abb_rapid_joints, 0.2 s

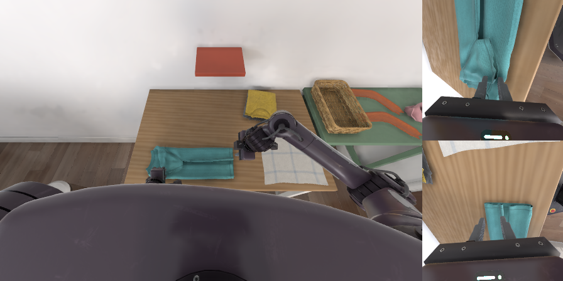R joints 33 39 -54 113 -79 -45 42, 403 -83 121, 24 20 -95, -96 -10 -26, 34. L joints -44 41 -30 124 39 -42 114, 283 248 36, 56 14 -82, -82 -8 -57, 22. Torso joints 817. Base. Camera 117 7 729, 47 5 -88, 10 -99 0
T_ROB_R: MoveAbsJ [33.1,38.9,-54.3,113.4,-78.6,-45.3,42.0], vmax, fine, tool0;
T_ROB_R: g_MoveTo 34.3;
T_ROB_L: MoveAbsJ [-43.8,41.0,-30.2,123.7,39.2,-42.4,113.8], vmax, fine, tool0;
T_ROB_L: g_MoveTo 22.5;
Set_torso [817.0];
Set_base [0.0,0.0,0.0];

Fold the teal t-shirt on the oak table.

T_ROB_L: MoveAbsJ [-44.3,41.1,-30.3,124.5,39.9,-42.5,113.2], vmax, fine, tool0;
T_ROB_L: g_MoveTo 25.5;
Set_base [0.1,0.0,0.0];
